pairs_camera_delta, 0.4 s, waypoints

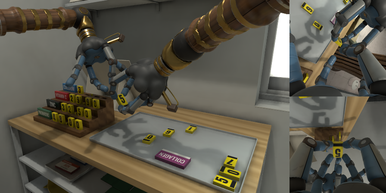R -69 10 669, -64 49 60, -77 -45 -45, 42, tips 0 -31 178, 32 1 177, 1 31 177, -31 -1 177. L -124 -41 691, 41 88 -23, 65 -46 -60, 20, tips 0 19 178, 146 0 158, 0 -20 179, -138 0 164. Base. Camera 377, -2 -96 -28

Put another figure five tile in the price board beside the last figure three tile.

R: position x=-19 y=-9 z=+10 rotation rx=+2.6 ry=-1.5 rz=-0.1 grip=-15 thumb thumb_x=+0 thumb_y=+3 thumb_z=-1 index index_x=-4 index_y=-4 index_z=-2 middle middle_x=-5 middle_y=-4 middle_z=-2 ring ring_x=+5 ring_y=+5 ring_z=-2 | L: grip=+1 thumb thumb_x=+0 thumb_y=+0 thumb_z=+0 index index_x=+0 index_y=+0 index_z=+0 middle middle_x=+0 middle_y=+0 middle_z=+0 ring ring_x=-4 ring_y=+0 ring_z=-4 | base forward=+0 left=+0 turn_left=+0.0
